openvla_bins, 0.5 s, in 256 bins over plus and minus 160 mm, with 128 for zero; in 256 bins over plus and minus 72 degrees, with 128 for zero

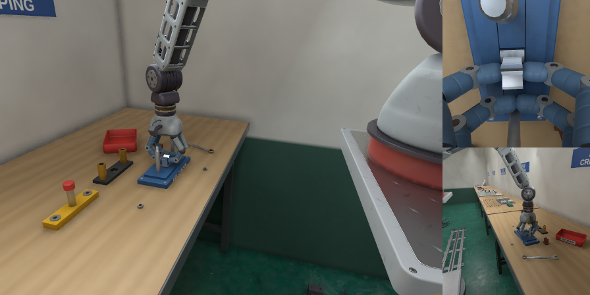R -166 39 865, -4 92 39, -97 -13 21, 14, tips 18 -18 130, 18 12 131, -18 6 129, -18 -7 129. Base. Camera 416, 4 -92 -40

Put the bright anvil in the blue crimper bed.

128 131 128 128 129 128 29 127 125 129 128 134 131 128 130 129 128 126 129 128 128 128
